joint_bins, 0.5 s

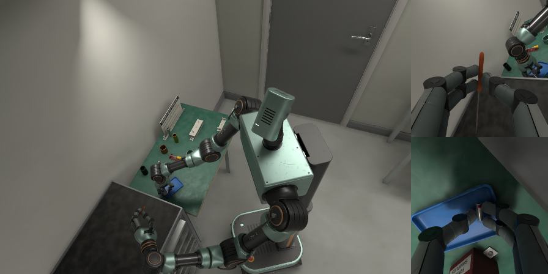R joints 32 0 45 0 -77 -11, 570 -241 25, 0 0 -100, 98 18 0, 6, tips 0 -12 145, 12 11 146, -12 11 146. L joints 33 3 84 76 -85 -17, 617 37 428, 22 -95 -22, -71 0 -71, 0, tips 0 10 146, 12 -7 146, -12 -8 146. Torso joints 868. Base. Camera 292 513 1533, -1 -58 -81, -98 18 -12

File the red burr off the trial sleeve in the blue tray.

130 128 121 128 133 128 14 128 128 128 128 128 128 128 128 128 128 128 128 128 128 128 1 128 128 128 128 128 128 128 128 128 128 128 128 128
